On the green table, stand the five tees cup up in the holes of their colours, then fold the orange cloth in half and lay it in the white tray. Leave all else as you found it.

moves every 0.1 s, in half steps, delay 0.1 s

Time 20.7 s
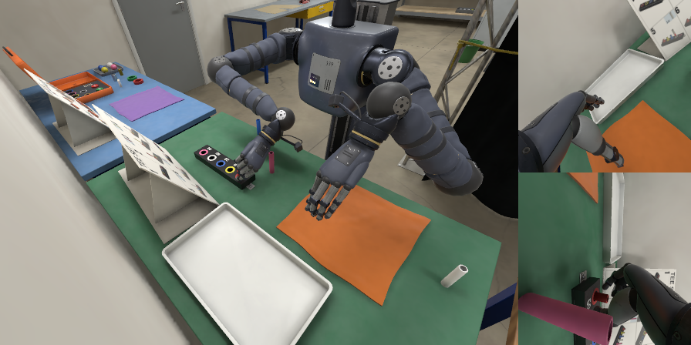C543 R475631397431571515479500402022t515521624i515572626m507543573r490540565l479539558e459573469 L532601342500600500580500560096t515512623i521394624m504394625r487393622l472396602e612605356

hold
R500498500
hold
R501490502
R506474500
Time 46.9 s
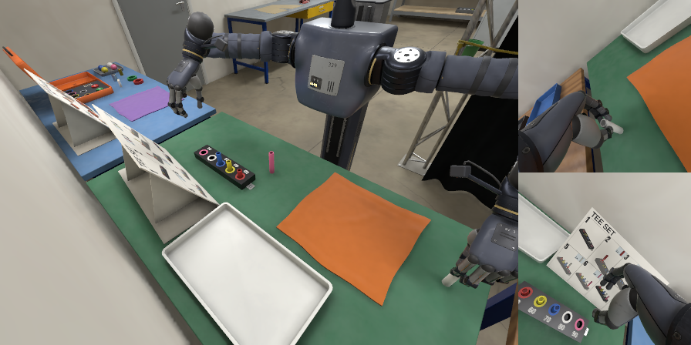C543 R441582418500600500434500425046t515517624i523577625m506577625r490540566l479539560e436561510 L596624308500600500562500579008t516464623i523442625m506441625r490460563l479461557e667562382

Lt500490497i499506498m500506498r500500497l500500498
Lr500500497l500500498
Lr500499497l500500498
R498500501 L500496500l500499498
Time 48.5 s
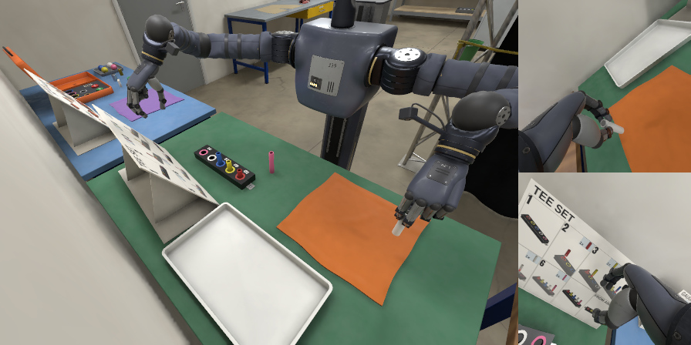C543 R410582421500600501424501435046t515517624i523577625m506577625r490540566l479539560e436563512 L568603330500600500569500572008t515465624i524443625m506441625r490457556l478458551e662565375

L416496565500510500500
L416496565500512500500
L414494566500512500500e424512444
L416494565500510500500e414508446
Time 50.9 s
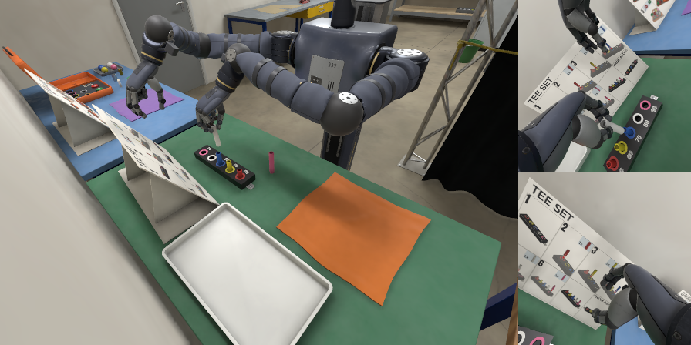C543 R410582421500600500424500435046t515517624i523577625m506577625r490540566l479539560e436563512 L454598417501600500595499531007t515465623i524443625m506441625r490457556l478458551e540567372

L455552533499504503500e474482533
L477560517501504502500e488512515
L493554504e495526503
L499540498e499522498
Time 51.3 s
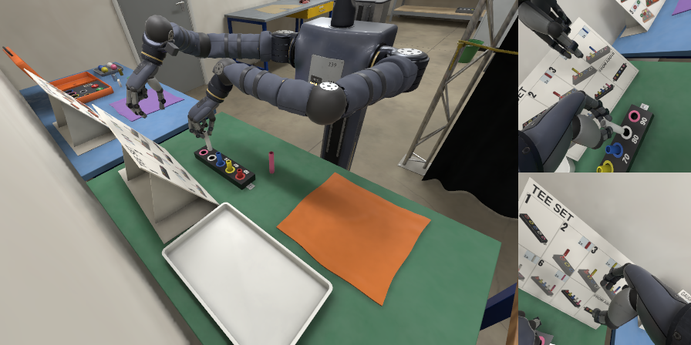C543 R410582421500600500424500435046t515517624i523577625m506577625r490540566l479539560e436562512 L445610424500600500596500527007t515465623i524443625m506441625r490457556l478458551e533565380

L501522497
hold
L500498500
hold
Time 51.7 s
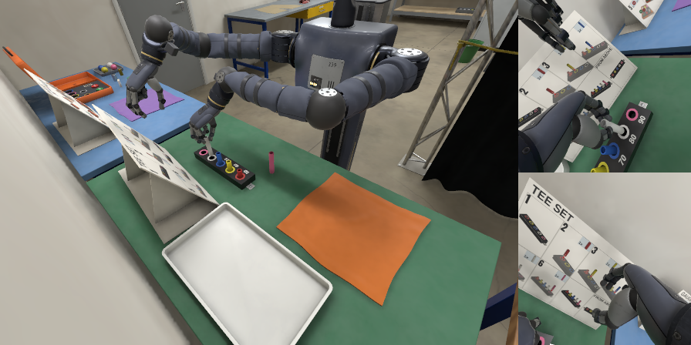C543 R410582421500600500424500435046t515517624i523577625m506577625r490540566l479539560e436562512 L445614424500600500596500527007t515465623i524443625m506441625r490457556l478458551e533568380

hold
L503508501497500502500
L504516500494500506500
L504520500
L502518499
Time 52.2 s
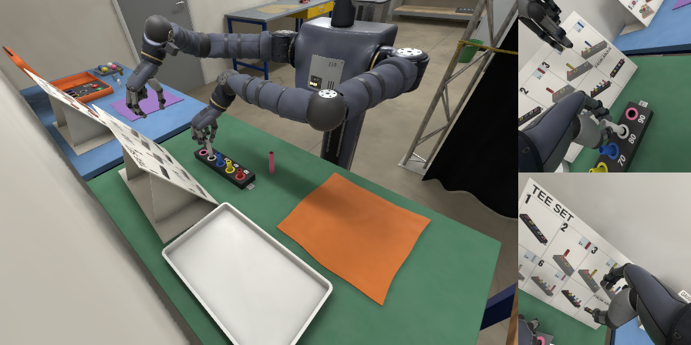C543 R410582421500600500424500435046t515517624i523577625m506577625r490540566l479539560e436562512 L446616424497600498596503527007t515465623i524443625m506441625r490457556l478458551e534568379

L500520500
L500522500
L501520502
L501516502
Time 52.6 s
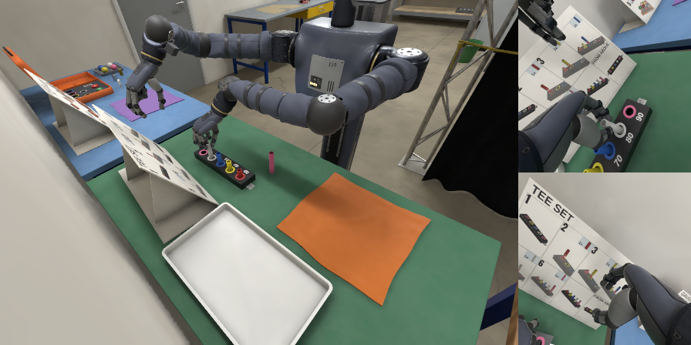C543 R410582421500600500424500435046t515517624i523577625m506577625r490540566l479539560e436562512 L446621424497600498596503527007t515465623i524443625m506441625r490457556l478458551e534571379

L500510500
L500506500
hold
hold
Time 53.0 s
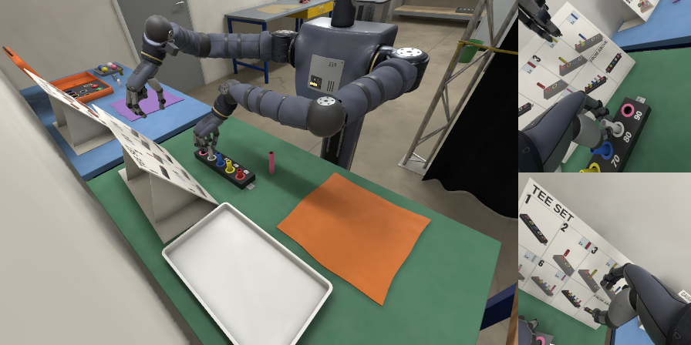C543 R410582421500600500424500435046t515517624i523577625m506577625r490540566l479539560e436562512 L446623424497600498596503527007t515465623i524443625m506441625r490457556l478458551e534573379

R500498500 L500498500t500488497i499506498m499507497
Lt500496499i500502499m500503499
L500496500t500501500i500499500m500499500
L502496499t500502500i500498500m500498500
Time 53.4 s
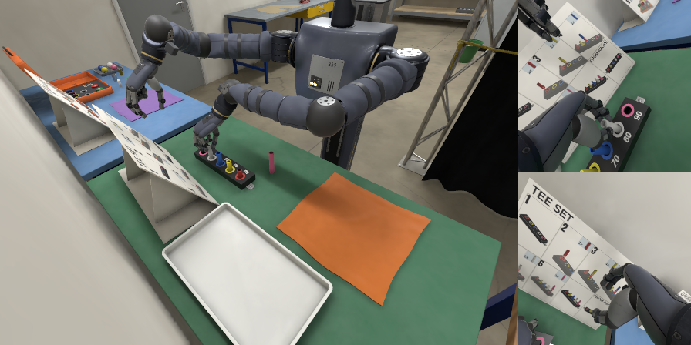C543 R410582421500600500424500435046t515517624i523577625m506577625r490540566l479539560e436562512 L446623424497600498596503527009t515466624i524443625m506441625r490457556l478458551e534573380

L502496499t500503500i500497500m500497500
L502492499t500503500i500496500m500496500
L503478498t500512500i500486500m500487500r500502504l501502504
R503500501 L508466495t500514501i500484501m500485500r500501504l500501503e505478492
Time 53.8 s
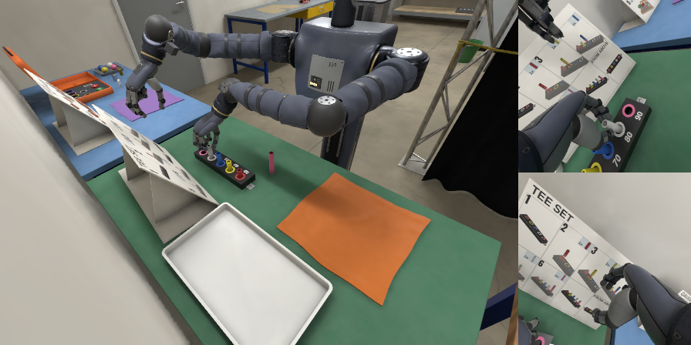C543 R410582421500600500424500435046t515517624i523577625m506577625r490540566l479539560e436562512 L446621424497600498596503527017t515470624i524439625m506437625r490457556l478458551e534572379

R518504498 L527462478500498500500r500502507l501502506e519472474
R535510495500498500500 L546464461500494500500t500506500i500494500l500501503e538478455
R551514491500496500500 L566472447500492500500r500500504l500500503e554484442
R563518491500494500500 L578480436500488500500r500500502l500500502e563488439
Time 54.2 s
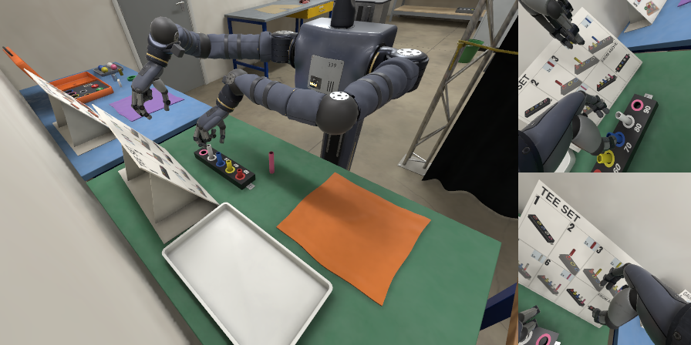C543 R415583420500600500425500434046t515517624i523577625m506577625r490540566l479539560e436563512 L453613418497600498595504530044t515483624i524424625m506423625r490460563l478461557e538567374

R576524490500490500500 L583490433502486499500r500500502e572496438
R587526488500488500500 L583492433502486499500e577496442
R593528486500488500500 L583494433501484497500r500500501l501500501e578496448
R595528485499486498500 L584494430501482497500r500500501e581494456
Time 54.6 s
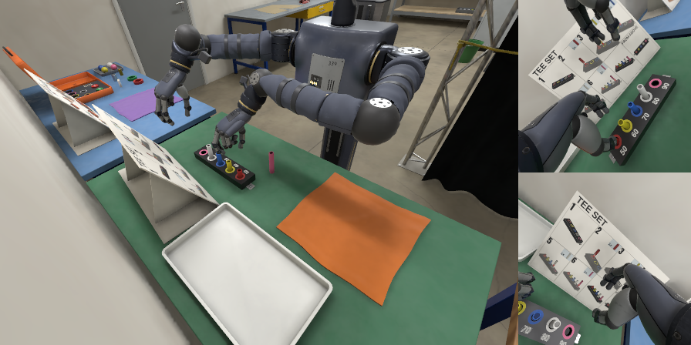C543 R432589418499600500430500428046t515517624i523577625m506577625r490540566l479539560e436564512 L472610403496600498592504540045t515483624i524423625m506423625r490460565l478461558e554566360

R595528485501484497500e499514477 L584494430501480497500l501500501e583494459
R595526485502484499500e501502471 L584492430501480497500e585494465
R595526485500484500500 L583490433502480499500
R596530487500484500500 L585494432501480497500
